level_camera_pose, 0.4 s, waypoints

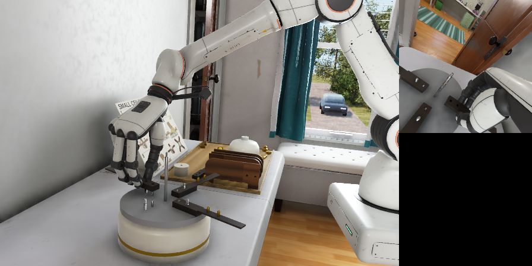R -126 301 799, -1 100 -1, -61 -1 -80, 20, tips 23 45 177, 34 85 178, 9 85 177, -15 61 79, -31 60 72. Base. Camera 432, 1 23 97, 100 -5 0
R468575450499600499439499420020t500500500i500500500m500500500r500500500l500500500 B500500500

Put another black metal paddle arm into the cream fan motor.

R468579450499600499439499420004t501514496i499493498m500493497l501500500
